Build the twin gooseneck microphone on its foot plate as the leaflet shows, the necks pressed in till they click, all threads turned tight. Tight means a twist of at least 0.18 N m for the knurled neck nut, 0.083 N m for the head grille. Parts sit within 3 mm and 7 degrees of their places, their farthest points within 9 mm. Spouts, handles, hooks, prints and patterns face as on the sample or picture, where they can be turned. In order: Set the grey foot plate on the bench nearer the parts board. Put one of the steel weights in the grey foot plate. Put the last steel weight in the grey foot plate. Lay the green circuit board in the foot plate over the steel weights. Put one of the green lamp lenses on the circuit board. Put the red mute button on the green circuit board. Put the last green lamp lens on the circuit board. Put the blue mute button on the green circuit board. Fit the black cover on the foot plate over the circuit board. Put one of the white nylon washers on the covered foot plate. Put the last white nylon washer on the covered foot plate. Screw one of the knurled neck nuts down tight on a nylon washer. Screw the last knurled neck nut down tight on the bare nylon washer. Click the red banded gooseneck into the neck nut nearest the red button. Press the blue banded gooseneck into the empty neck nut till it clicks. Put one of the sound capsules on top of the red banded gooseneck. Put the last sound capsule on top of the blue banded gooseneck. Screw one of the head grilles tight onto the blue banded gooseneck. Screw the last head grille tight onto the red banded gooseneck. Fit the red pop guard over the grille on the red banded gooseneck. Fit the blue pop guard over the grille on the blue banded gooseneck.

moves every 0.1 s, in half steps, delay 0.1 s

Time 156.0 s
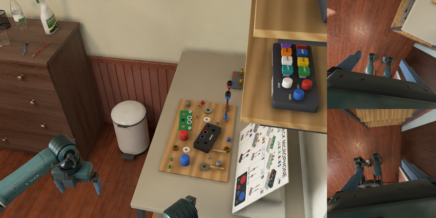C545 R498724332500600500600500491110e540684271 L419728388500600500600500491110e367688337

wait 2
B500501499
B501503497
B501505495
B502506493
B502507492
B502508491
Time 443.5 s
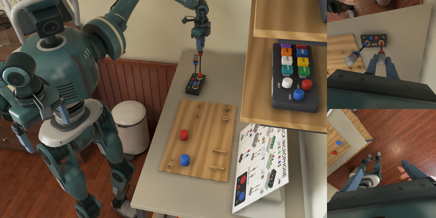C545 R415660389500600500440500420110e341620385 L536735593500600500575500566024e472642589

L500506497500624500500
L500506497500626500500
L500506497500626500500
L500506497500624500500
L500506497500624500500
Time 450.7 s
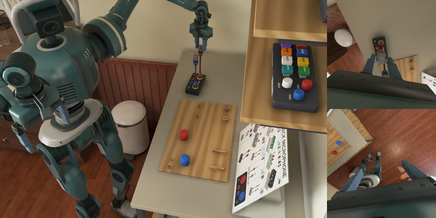C545 R415660389500600500440500420110e341620385 L536736593500600500570500429035e468649594

L500498503
hold
L501500501500494500500
L500500500500468500500
L500500500500436500500
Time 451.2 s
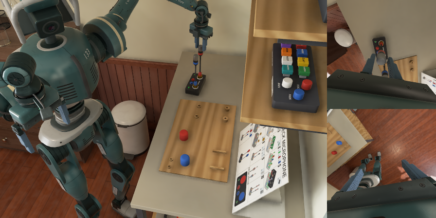C545 R415660389500600500440500420110e341620385 L536736593500600500577500436035e468648593

L500500500500406500500
L500500500499386499500
L500500500499378499500
L499500499500378500500
L499500501500378500500
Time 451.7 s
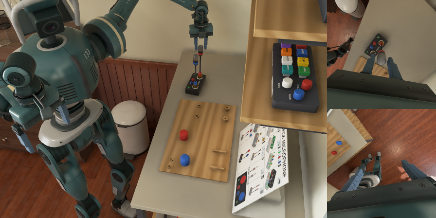C545 R415660389500600500440500420110e341620385 L536736593500600500596500529035e470644591

L500500500499378499500
L500500500499376499500
L500500500500376500500
L500500500500378500500
L500500500499378499500
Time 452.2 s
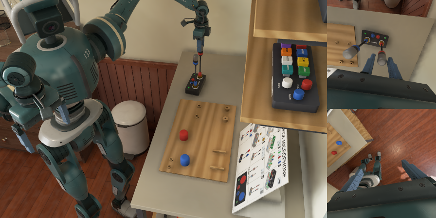C545 R415660389500600500440500420110e341620385 L536736593500600500516500599035e474639586

L499500499499378499500
L500500500500378500500
L500500500500376500500
L500500500500376500500
L500498500500378500500
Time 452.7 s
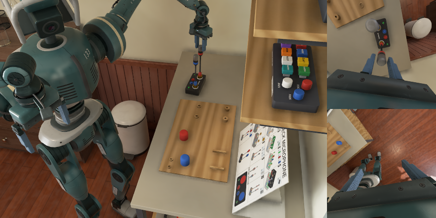C545 R415660389500600500440500420110e341620385 L536736593500600500418500557035e479634579

L500500500500378500500
L501500501500378500500
L501500501499378499500
L500498500500378497500
L499500501500378500500e522492466
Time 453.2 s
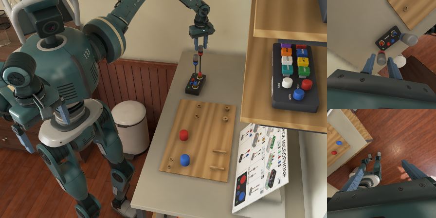C545 R415660389500600500440500420110e341620385 L536736593501600500413500451035e485630569

L499500501500378500500
L501500501500380500500
L500500500500394500500
L500498500499416499481
L499500501499452499500
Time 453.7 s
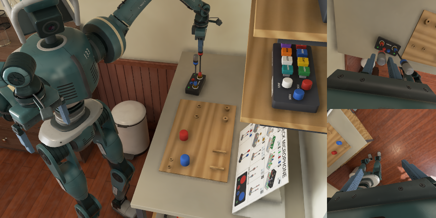C545 R415660389500600500440500420110e341620385 L536736593500600500493500400034e491630560

L499500501
L500500500500498500500
hold
hold
L500500500500502500490
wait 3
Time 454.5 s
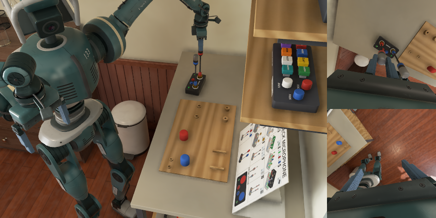C545 R415660389500600500440500420110e341620385 L536736593501600500500500400024e492630560

hold
L500500500500530500500
L500502500501562501500
L500502500501590501500
L500502500500606500500
L500504500500612500500
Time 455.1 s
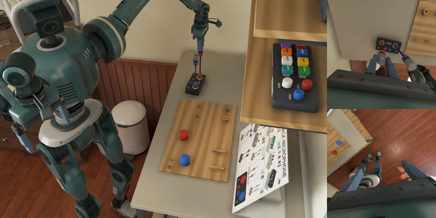C545 R415660389500600500440500420110e341620385 L536736593501600500444500417024e488630566

L500504497501614501500
L500504497501614501500
L500504497501614501500
L499506499500614500500
L499506499499614501500
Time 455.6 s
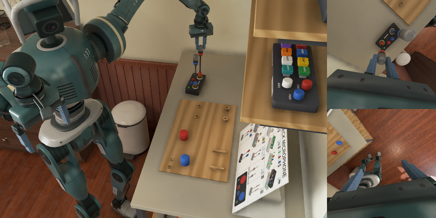C545 R415660389500600500440500420110e341620385 L536736593501600500400501507024e482632575

L497506497500616503500
L497508497501616501500
L497508497499614501500
L497508497499614501500
L497508497500614503500
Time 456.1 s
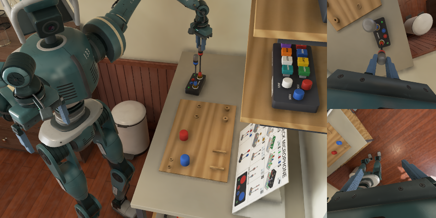C545 R415660389500600500440500420110e341620385 L536736593501600500456500590024e476637583

L497510497500614503500
L497510497500614503500
L497510497500612503500
L499510499500600503500
L499512499501582501500
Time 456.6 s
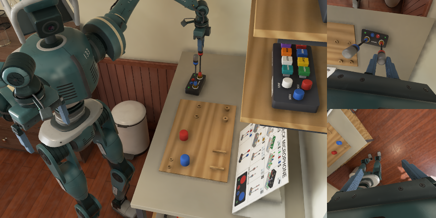C545 R414660389500600500440500420110e341620385 L536736593501600500552500585024e472642589

L497512500501562501500
L497512500501550501500
L499510499501552501500
L499510499501560501500
L499510499500564500500
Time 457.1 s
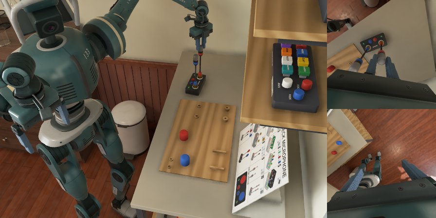C545 R414660389500600500440500420110e341620385 L536736593501600500589499546024e471644590

L499510499500564500500
L500510500501564501500
L500510500501564501500
L500510500500564500500
L499510499500562500500
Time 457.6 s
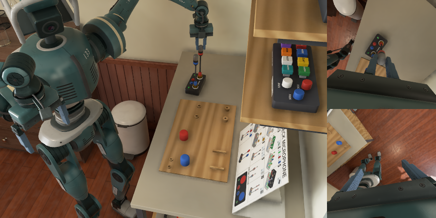C545 R414660389500600500440500420110e341620385 L536736593501600500599499490024e470646592

L500510500500548500500
L500510500499532501500
L501502501500488500500
hold
hold
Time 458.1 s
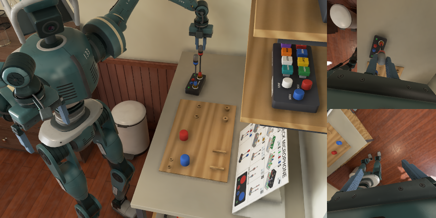C545 R415660389500600500440500420110e341620385 L536736593500600500597500475024e469647592

hold
hold
L500506500500510500500
L500510500500524500500
L500510500500538500500
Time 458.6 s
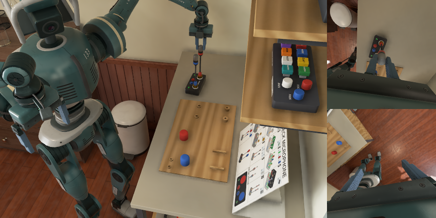C545 R414660389500600500440500420110e341620385 L536736593501600500595499469024e469647593

L500510500499544501500
L501510499499544501500
L501510499501538501500
L500508500501522501500
hold
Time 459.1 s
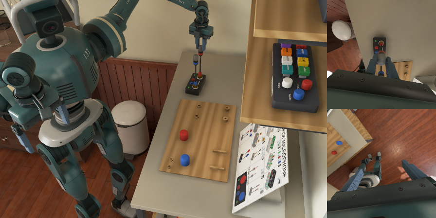C545 R414660389500600500440500420110e341620385 L536736593500600500581500442024e469648593

hold
L501502501500500500500
hold
hold
hold
L500500500
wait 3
L501500501500500500511
hold
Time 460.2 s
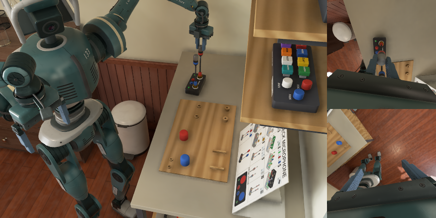C545 R415660389500600500440500420110e341620385 L536736593500600500581500442027e469648593

hold
hold
hold
L499492499
L499478496500502500519
L497458489
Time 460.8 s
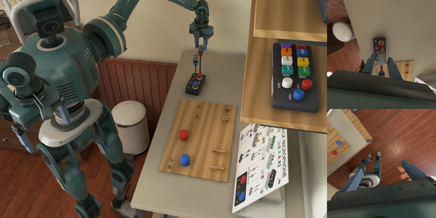C545 R415660389500600500440500420110e341620385 L536734593500600500581500441037e468647593

L494442477
L488448455
L481470428499500501500
L477496410
L475516403499498501500
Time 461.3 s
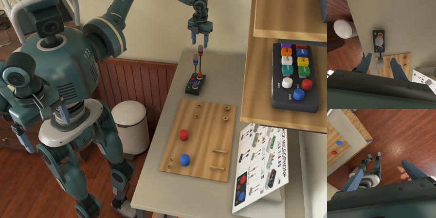C545 R415660389500600500440500420110e341620385 L532724579500600500581500441054e465640592

L475528400
L475536400
L475538400
L475540403499498499500
L475542403
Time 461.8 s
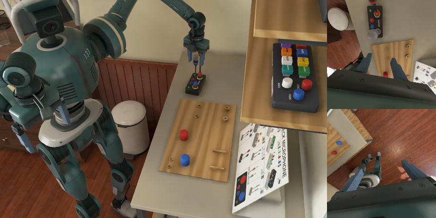C545 R415660389500600500440500420110e341620385 L526733553500600500581500442054e471643590

L475546403
L475546403
L475548405499498501500
L477548407
L477550407
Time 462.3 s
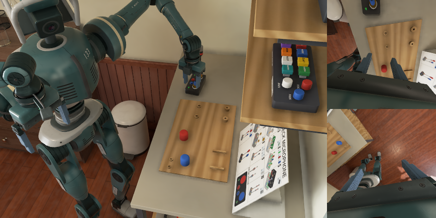C545 R415660389500600500440500420110e341620385 L519745528500600500582500443054e484663588

L475552408
L475556408
L477558410e521636439
L477562412
L478564417
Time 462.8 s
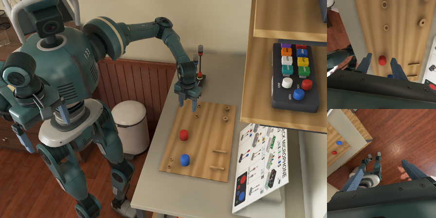C545 R415660389500600500440500420110e341620385 L513760504500600500582500443054e490701575

L480568424500498500500
L484562445
L490550468
L496532484
hold
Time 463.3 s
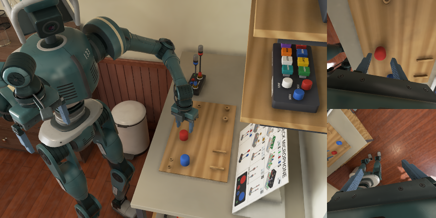C545 R415660389500600500440500420110e341620385 L510774491500600500583500444054e490715563

hold
hold
L499502501
L496512504
L494522506500502500500
L496534504
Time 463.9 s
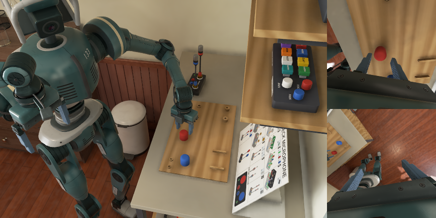C545 R415660389500600500440500420110e341620385 L509776492500600500583500444054e489715564

L497542500
L500540500
L499530501
L499516501
L500506500
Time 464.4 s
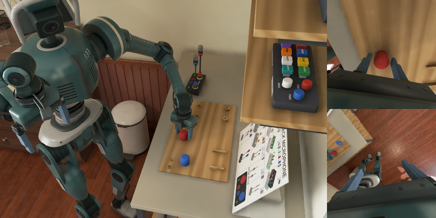C545 R415660389500600500440500420110e341620385 L509785492500600500582500443054e488718563

hold
L500500500500500500477
hold
L500500500
hold
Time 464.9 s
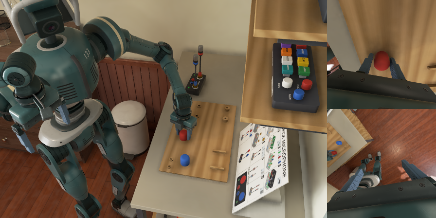C545 R415660389500600500440500420110e341620385 L509786492500600500582500443040e488718563

hold
hold
hold
L500500500500500500490
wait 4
L501482501
L504460504
L513434515
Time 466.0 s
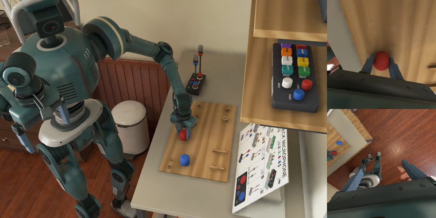C545 R415660389500600500440500420110e341620385 L509783492500600500582500443039e488716564

L521418530
L536414549500498500500
L543420562
L547430572
L549438579500498500500
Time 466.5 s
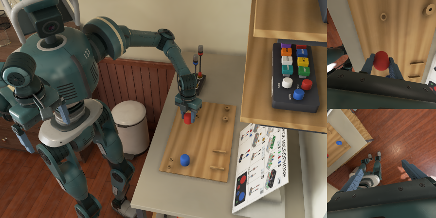C545 R415660389500600500440500420110e341620385 L517763504501600500583500444039e490700575

L546442585
L543444587
L537446590500498500500
L535448593
L532450596
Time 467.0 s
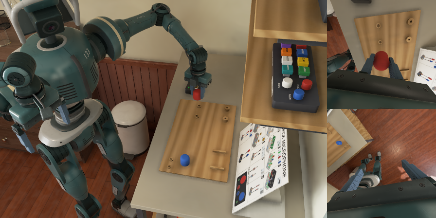C545 R415660389500600500440500420110e341620385 L528748526500600500583499445039e486671587

L530452597
L529452599500498500500
L526452599
L525454600503498500500
L522458600503498500500
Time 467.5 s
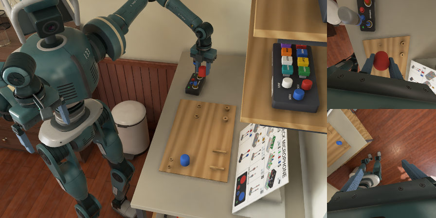C545 R415660389500600500440500420110e341620385 L536735552500600499584499446039e477648589

L518460602
L515462605
L508468606500498500500
L502474606
L497482606503498500500
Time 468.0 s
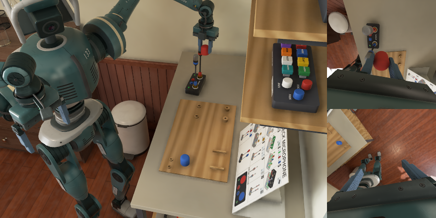C545 R415660389500600500440500420110e341620385 L539725579500600499585499447039e470643591

L492492599
L495510571
L497520542
L497518517
L499506504
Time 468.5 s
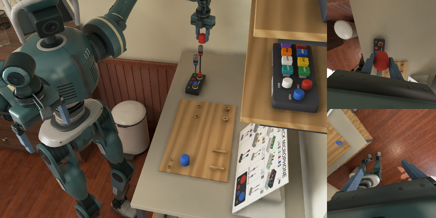C545 R415660389500600500440500420110e341620385 L538726598500600500585500448039e468645592

hold
hold
hold
L499500496
L497500492
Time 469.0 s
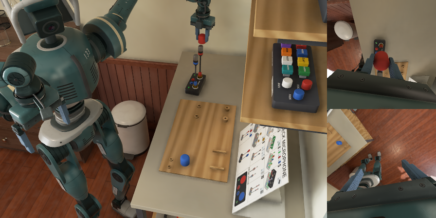C545 R415660389500600500440500420110e341620385 L538726598500600500585500448039e468645592

L494500489
L494502489
L494502489499500501500
L496500490
L497500489
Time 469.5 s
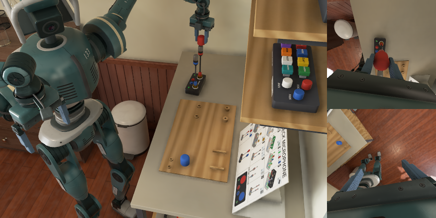C545 R415660389500600500440500420110e341620385 L537726595500600500585500448039e467644592

L496500487
L496502490
L497504497
L500510500
L500512500
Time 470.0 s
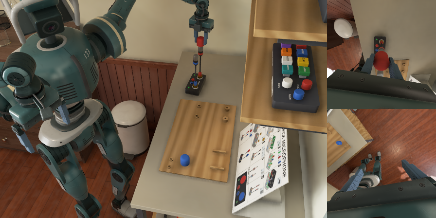C545 R415660389500600500440500420110e341620385 L536727593500600500585500448039e467643592

L500510500500496500500
L500508500500486500500
L500506500500478500500
L500506500500474500500
L500506500500472500500
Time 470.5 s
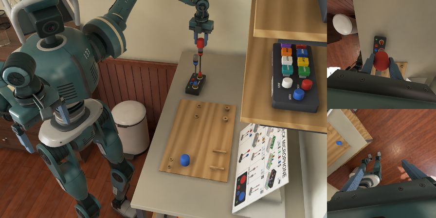C545 R415660389500600500440500420110e341620385 L536729594500600500592500460039e468643592

L500508500500472500500
L500508500500472500500
L500510500500474500500
L500510500500476500500
L499512499
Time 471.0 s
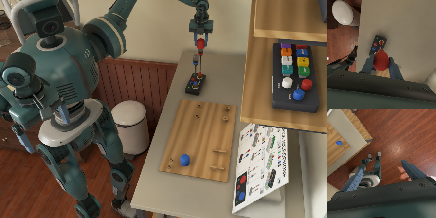C545 R415660389500600500440500420110e341620385 L536731594500600500599500483039e469643591

L499514499
L500514500500500500500
L500514500
L500514500
L500516500
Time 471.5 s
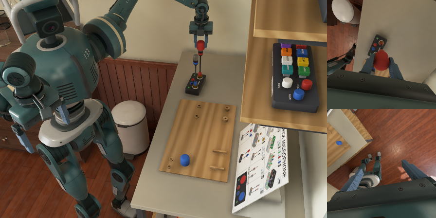C545 R415660389500600500440500420110e341620385 L536733594500600500599500486039e470644591

L500516500
L499516499
L499514499
L500514500
L500516500
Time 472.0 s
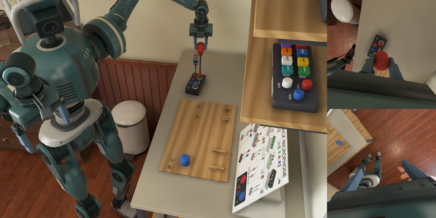C545 R415660389500600500440500420110e341620385 L536736594500600500599500486039e471645591

L500516500
L500516500
L500518500
hold
L501502501
hold
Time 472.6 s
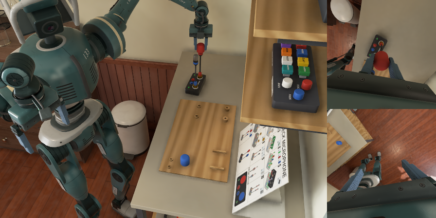C545 R414660389500600500440500420110e341620385 L536736594500600500599500486039e471645591

hold
L500502500
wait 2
L499506499
L499508499
L500512500
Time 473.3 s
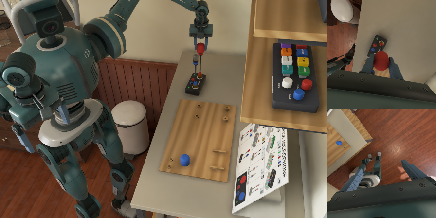C545 R415660389500600500440500420110e341620385 L536736594500600500599500486039e471645591

L500514500
hold
hold
L500510500
L500506500500500500517
L500504500
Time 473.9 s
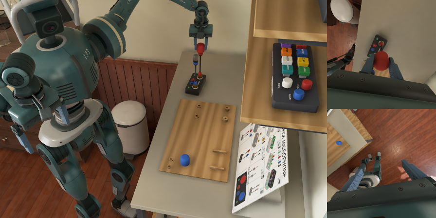C545 R414660389500600500440500420110e341620385 L536736594500600500599500486039e471645591

L500502500
hold
L499496499
L500480500
L501464499
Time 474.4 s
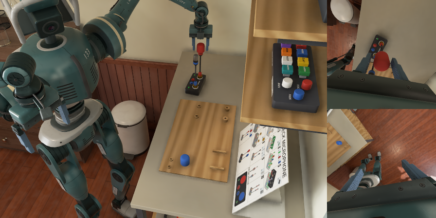C545 R415660389500600500440500420110e341620385 L536736593500600500599500486056e470644591

L506454489
L510456470
L521474442
L529496416499498501500
L530516401
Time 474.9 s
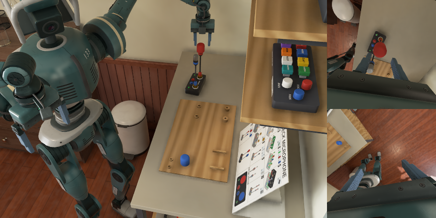C545 R415660389500600500440500420110e341620385 L539727585500600500599500486056e472642589

L530524395
L525528392
L516528392499498499500
L508528392
L502528393
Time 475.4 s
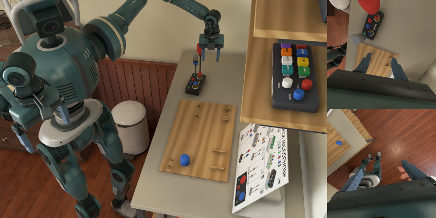C545 R415660389500600500440500420110e341620385 L545733557500600500599500487056e482653586

L498526405
L495522422499498501500e517638503
L494520429e511666489
L491524415e517654463
L487526400
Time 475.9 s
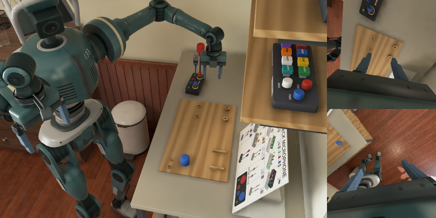C545 R415660389500600500440500420110e341620385 L544739535500600499599500488056e488688583

L481528391501500499500
L478528391501498499500
L474530393500498500500
L472530394
L468530396
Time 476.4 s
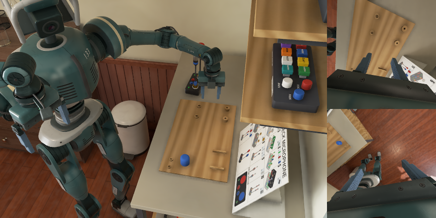C545 R415660389500600500440500420110e341620385 L538747507500600500599500489056e495707564

L464530397
L458528400500498500500e515528433
L453528403
L446528407
L440528410
